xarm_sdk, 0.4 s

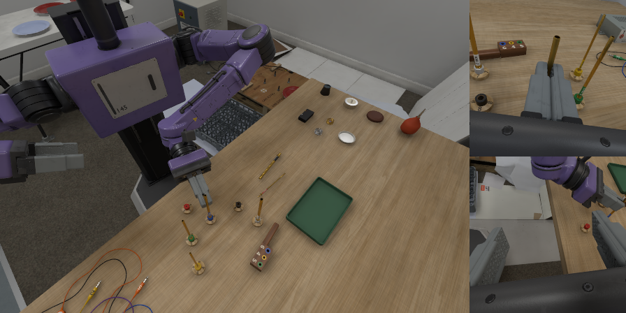R 360 -222 193, 11 88 -47, 90 11 41, 94. L 573 -34 89, 96 -17 -23, -18 -98 0, 5. Camera 808 -123 572, -49 37 -79, 60 80 0
right.set_servo_cartesian([360.5, -221.8, 193.1, 138.5, -51.3, 131.7])
right.set_gripper_position(850)
left.set_servo_cartesian([572.7, -34.2, 89.2, 179.8, -76.9, -10.0])
left.set_gripper_position(42)

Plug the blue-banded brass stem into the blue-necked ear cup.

right.set_servo_cartesian([361.9, -222.0, 192.5, 138.7, -51.3, 131.5])
left.set_servo_cartesian([573.5, -34.3, 80.0, 179.9, -76.1, -10.1])
left.set_gripper_position(0)
